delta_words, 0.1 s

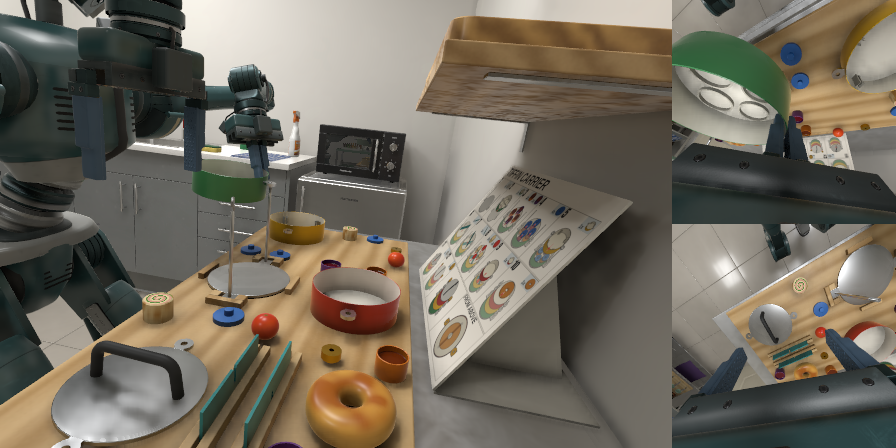R -195 62 403, 0 100 0, 42 0 91, 110. L -144 119 781, 28 90 -33, 74 2 67, 4. Base. Camera 1127, 3 26 97, 99 -11 0

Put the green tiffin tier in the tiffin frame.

R down 1 L up 14 tipaway 0 close 4 B500500500
